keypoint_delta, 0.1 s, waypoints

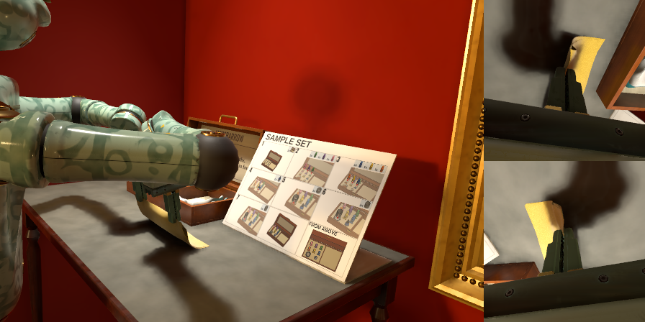R -145 317 888, 12 99 11, -76 16 -63, 2. L -260 314 1032, 13 99 10, 75 -17 64, 2. Base. Camera 1200, 1 19 98, 100 -5 0

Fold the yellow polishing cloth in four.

R460532467496500497503499503 L460533467499500498506498504 B500500500
